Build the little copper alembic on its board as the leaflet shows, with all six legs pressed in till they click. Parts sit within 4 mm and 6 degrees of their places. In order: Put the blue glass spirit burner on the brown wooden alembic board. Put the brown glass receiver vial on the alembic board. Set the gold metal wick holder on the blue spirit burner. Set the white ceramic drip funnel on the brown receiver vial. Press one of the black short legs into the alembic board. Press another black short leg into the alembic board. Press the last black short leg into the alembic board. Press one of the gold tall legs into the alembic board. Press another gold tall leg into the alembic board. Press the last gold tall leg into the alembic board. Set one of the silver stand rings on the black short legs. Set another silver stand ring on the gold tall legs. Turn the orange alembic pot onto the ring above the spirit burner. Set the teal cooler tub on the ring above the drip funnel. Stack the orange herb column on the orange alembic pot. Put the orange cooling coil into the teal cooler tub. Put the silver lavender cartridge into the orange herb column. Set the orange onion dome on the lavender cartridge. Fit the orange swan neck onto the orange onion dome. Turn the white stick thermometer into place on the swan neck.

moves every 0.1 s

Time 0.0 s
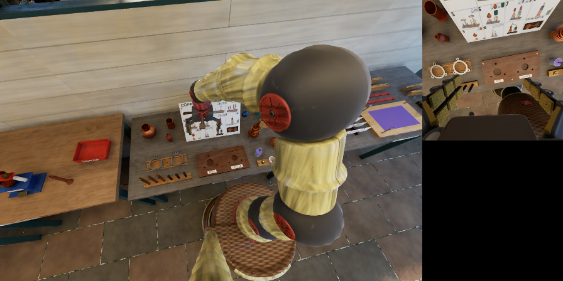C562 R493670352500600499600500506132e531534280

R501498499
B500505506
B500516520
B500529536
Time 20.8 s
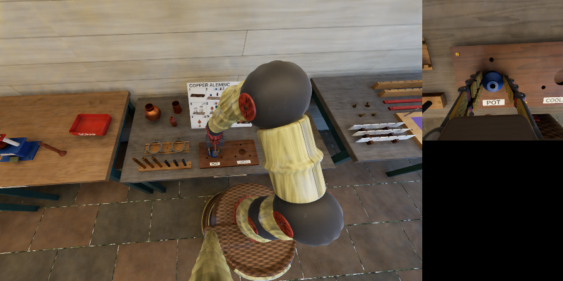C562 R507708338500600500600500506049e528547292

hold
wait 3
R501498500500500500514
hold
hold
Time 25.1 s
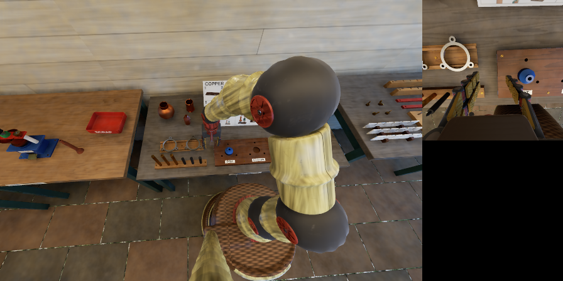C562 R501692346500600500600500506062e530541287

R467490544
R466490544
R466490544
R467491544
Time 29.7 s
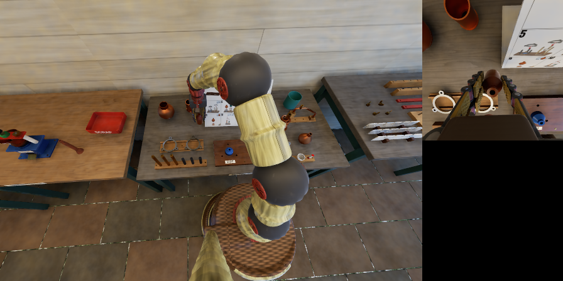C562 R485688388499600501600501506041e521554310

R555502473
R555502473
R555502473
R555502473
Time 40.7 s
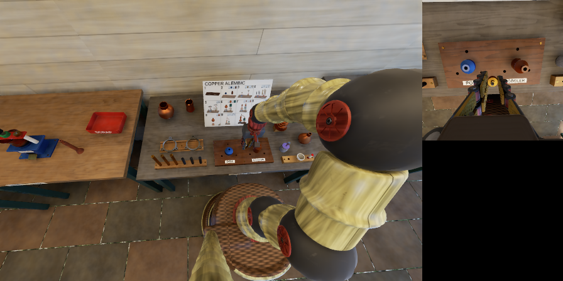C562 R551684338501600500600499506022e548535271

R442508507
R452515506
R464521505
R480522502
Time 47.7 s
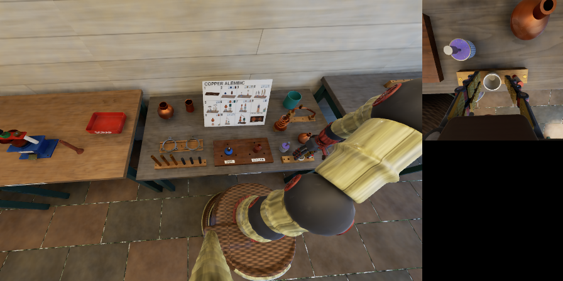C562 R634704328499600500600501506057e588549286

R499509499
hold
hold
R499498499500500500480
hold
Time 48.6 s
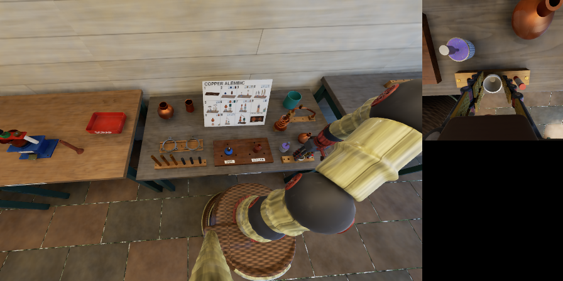C562 R633705329499600500600501506042e589551287

hold
hold
R499497499
R499490499
R499482499
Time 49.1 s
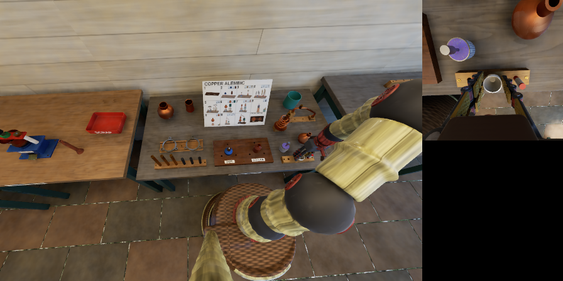C562 R633704328499600500600501506041e588550287

R496476500
R491474501
R477474505
R462475508
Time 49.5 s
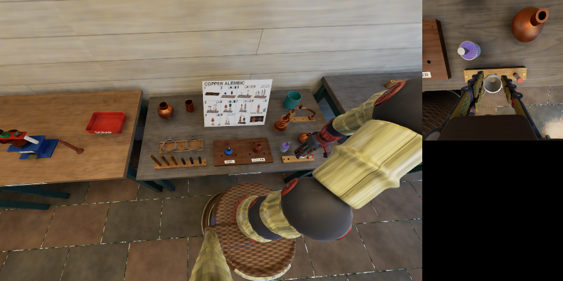C562 R631696329500600500600500506041e582545283

R451479510
R448481511
R447484512
R447484512
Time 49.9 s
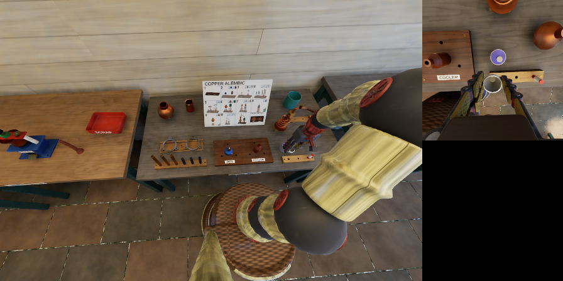C562 R610687334501600500600499506041e569539279

R446485512
R446485512
R446485512
R448485511
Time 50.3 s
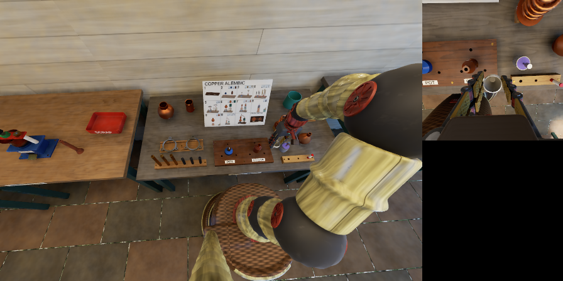C562 R588682340501600500600499506041e559536275

R454490510
R463496508
R478505505
R491510502
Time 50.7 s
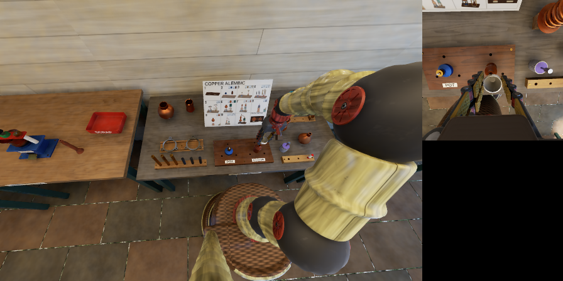C562 R574679343501600500600499506041e554535274

R498508500
hold
hold
hold
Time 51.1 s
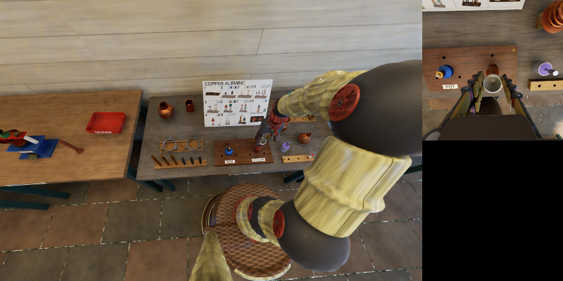C562 R573682344500600500600500506041e555535276

R500499499
R500501499
R500503499
R500504499
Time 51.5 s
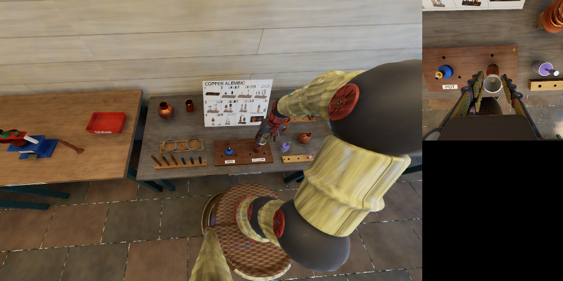C562 R573683344500600500600500506041e555536276

R500503499
R500502499
R500502499
R500503499
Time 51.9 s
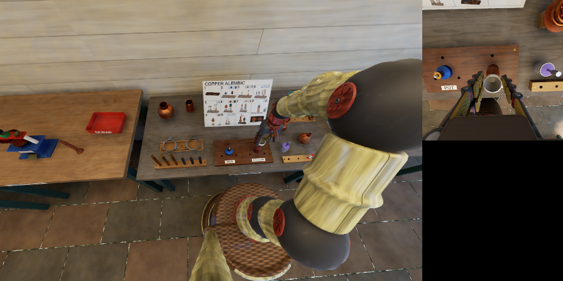C562 R573685344500600500600500506041e555536277

R500504499
R500505499
R500505499
R500505499
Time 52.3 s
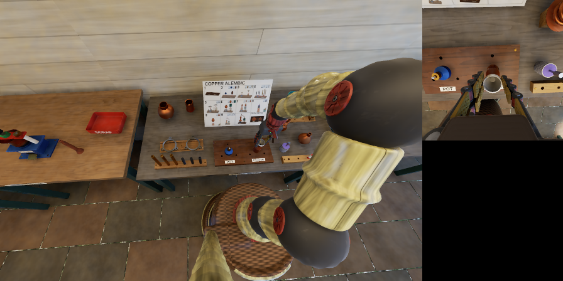C562 R573687344500600500600500506041e556537279

R500504499
R500502499
hold
hold
R500499499500500500513
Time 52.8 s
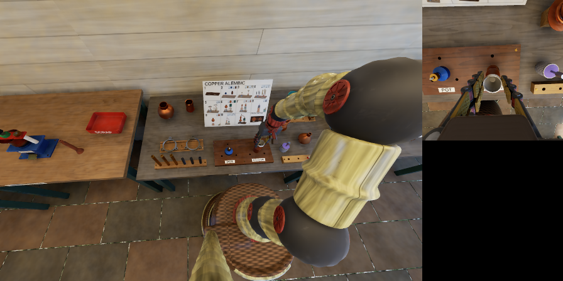C562 R573689344500600500600500506041e556538280

hold
hold
hold
hold
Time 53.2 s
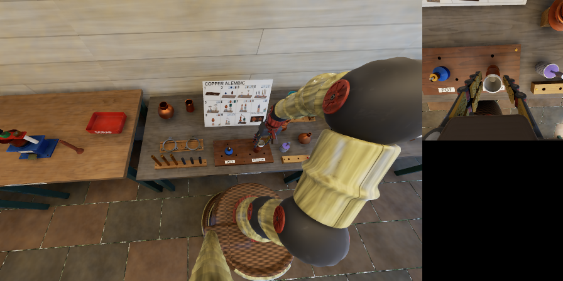C562 R573689343500600500600500506051e556538280

hold
R500494499
R500485499
R496477498500500500474
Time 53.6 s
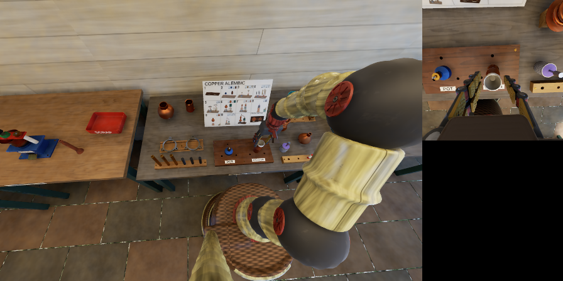C562 R572685343500600500600500506054e555537278

R487472495
R473475493
R458483490
R447492487
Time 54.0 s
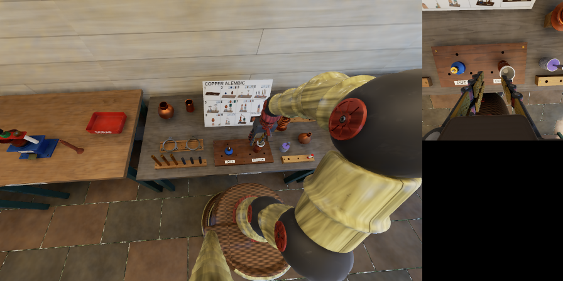C562 R560677341501600500600499506037e551533269

R443496486
R442497485
R443497486
R443498486
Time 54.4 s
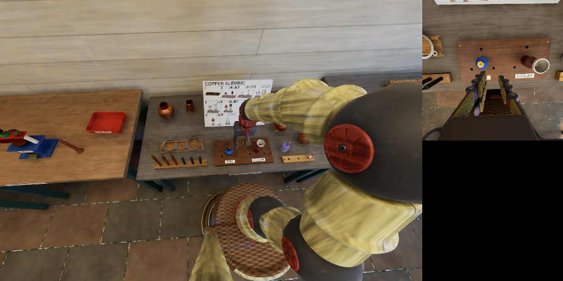C562 R537676336502600500600498506028e546532264

R442498486
R442498486500500502500
R442498486
R443498485
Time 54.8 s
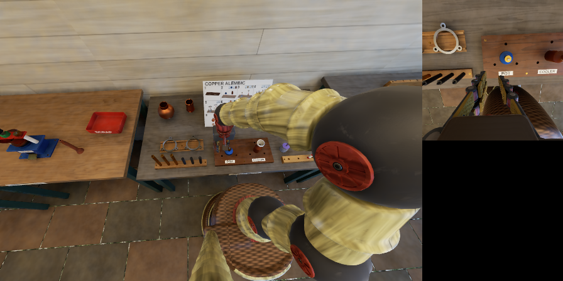C562 R516676331502600500600498506028e542532263

R443498485
R444500486
R448504487
R458509489
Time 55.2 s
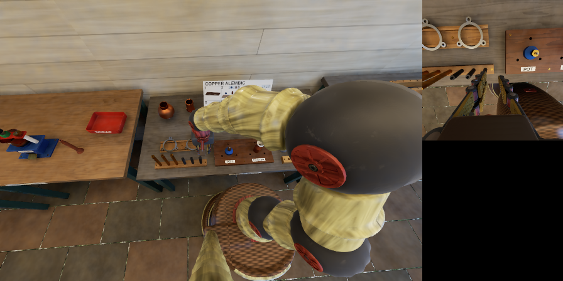C562 R492677325502600500600498506028e536533266

R473514492
R487513496
R496507499
hold
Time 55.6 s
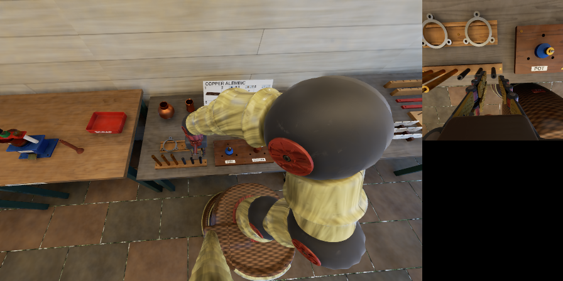C562 R486682324501600500600499506028e531535269

hold
hold
hold
R502512499
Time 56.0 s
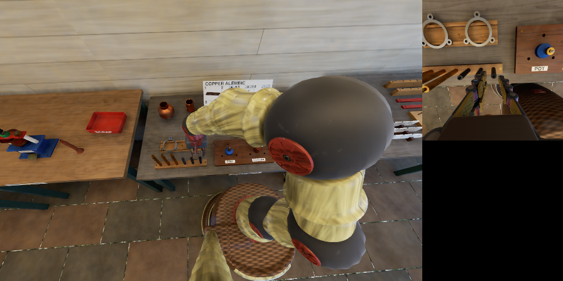C562 R486682324500600500600500506028e531535269

R503525499
R503536499
R501536500
R501531499
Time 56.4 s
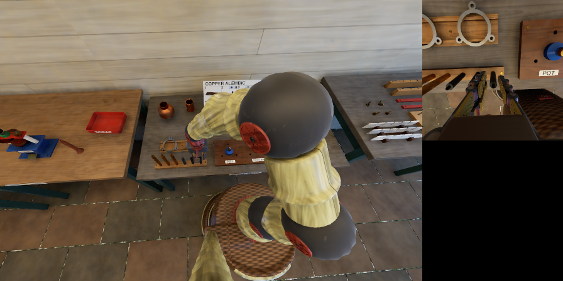C562 R487694324500600500600500506028e525540277

R501521498
R501510499501500501500
hold
hold
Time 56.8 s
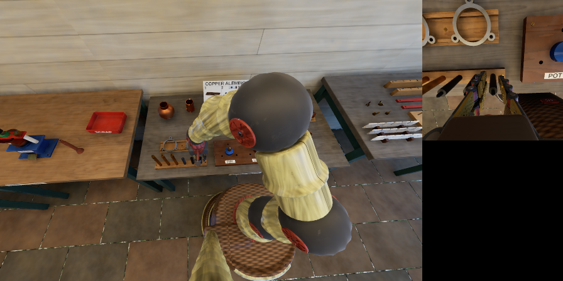C562 R487701324500600500600500506028e522543281

R501498499500500500472
hold
hold
hold
hold
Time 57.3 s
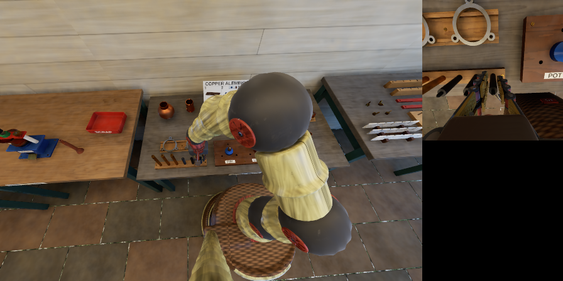C562 R487701324500600500600500506018e522543281

hold
hold
hold
R501497499
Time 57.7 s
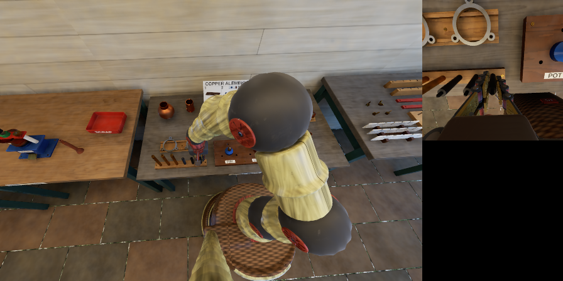C562 R487701324500600500600500506015e522543281

R501490499
R502483500
R505476503
R512475507
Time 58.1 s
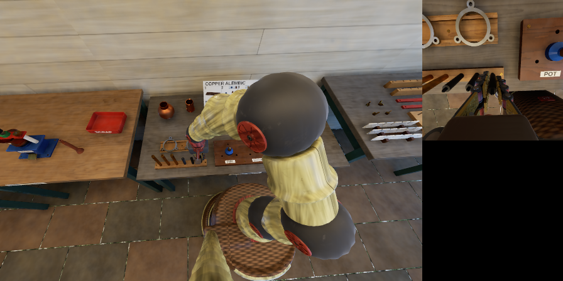C562 R488697324500600500600500506014e525540277

R523477516
R536483524
R543488530
R545491532
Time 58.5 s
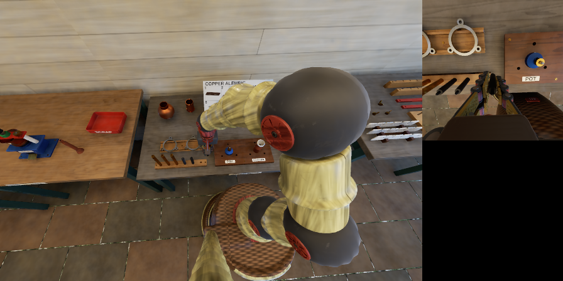C562 R500688333499600499600501506014e533537276

R545493532
R545494532
R546498532
R544503531
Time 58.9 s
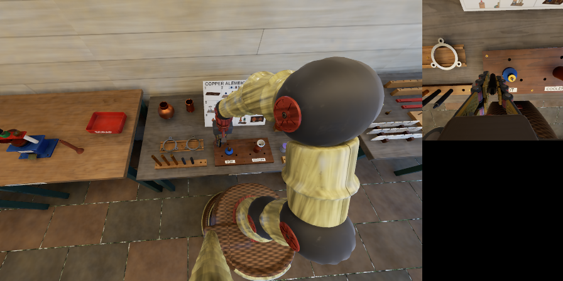C562 R518687346499600499600501506014e538538281

R536511525
R525517518
R514518509
R506515503
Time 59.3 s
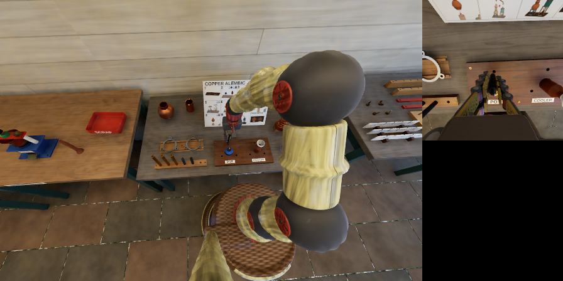C562 R528692353499600499600501506014e540541290

R502508499
hold
hold
R501499500
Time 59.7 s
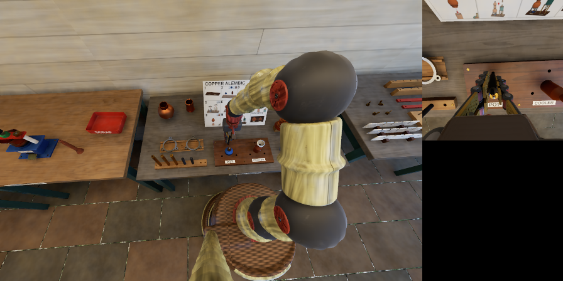C562 R529695354500600500600500506014e540542291

hold
R501500500
R501502499
R501503499
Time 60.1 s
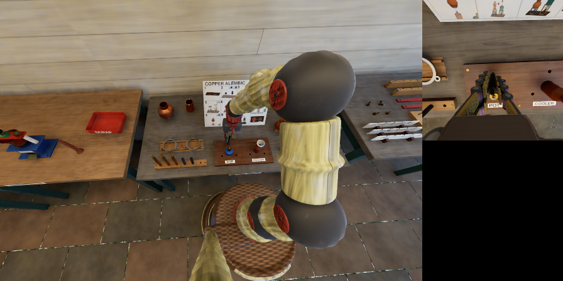C562 R529696354500600500600500506014e540543292

R501503499
R501502499
R501502499
R501502499
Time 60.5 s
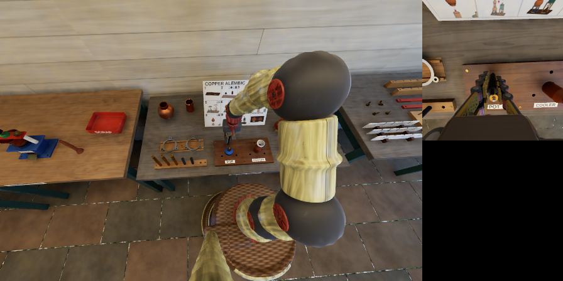C562 R529697354500600500600500506014e540543293

R501502499
R501502499
R500503499
R500503500
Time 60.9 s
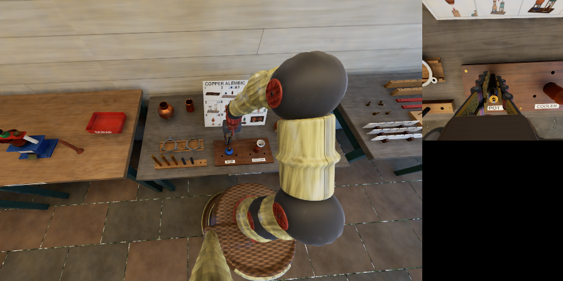C562 R529699354500600500600500506014e540544294

R501503500
hold
R501500499
hold
hold
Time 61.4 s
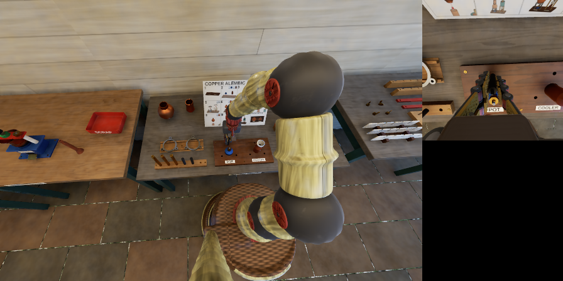C562 R529701354500600500600500506014e539545295

hold
hold
R501498499
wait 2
R501501499
R501503499
R501506499
R501508499
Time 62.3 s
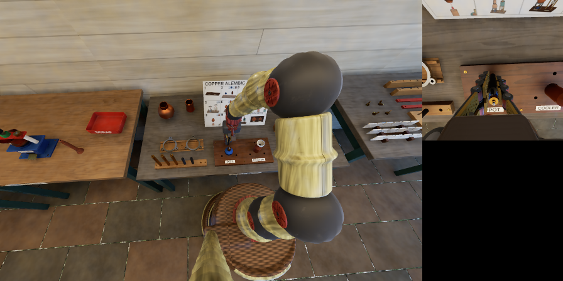C562 R529701355500600500600500506014e539545296

R501510499
R501511499
R501512499
R501511499
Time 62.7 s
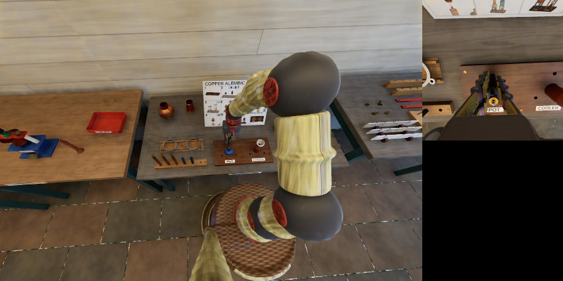C562 R529701355500600500600500506014e539546298

R501506499
R501501499
R501500499
hold
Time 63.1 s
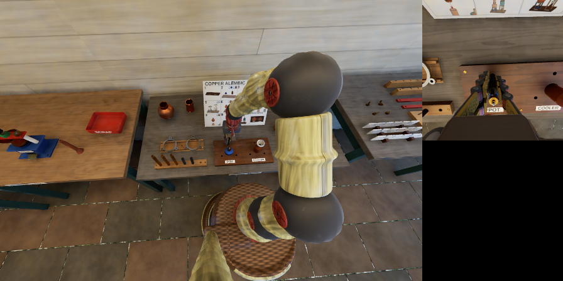C562 R529701354500600500600500506014e539545296

hold
R501498498
hold
hold
hold
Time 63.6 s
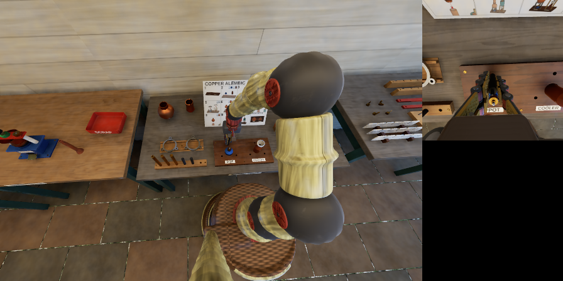C562 R529701354500600500600500506014e540545295

R501498499500500500512
hold
hold
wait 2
R501498499
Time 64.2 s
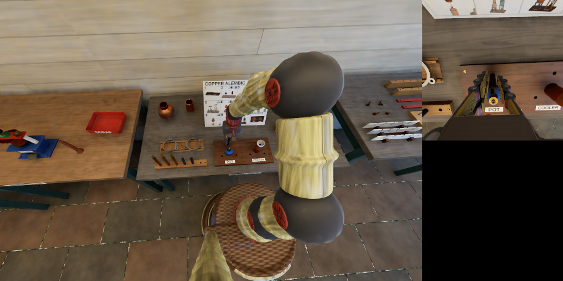C562 R529701354500600500600500506025e540545295

hold
hold
R501496499
R500488499
R500477500
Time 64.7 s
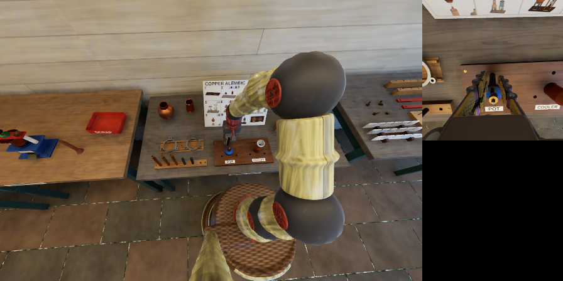C562 R529699353500600500600500506027e540544294

R501463500
R498456497
R491458493
R480468487
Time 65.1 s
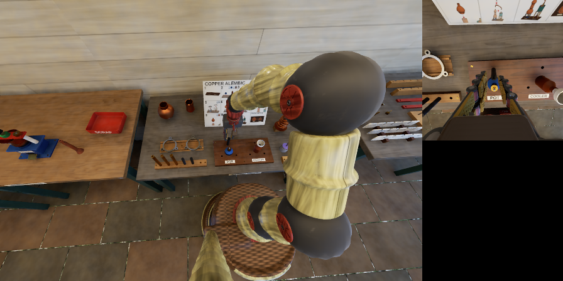C562 R527684353500600501600500506027e541538283

R466480480
R456488474
R452493471
R451494470500500501500
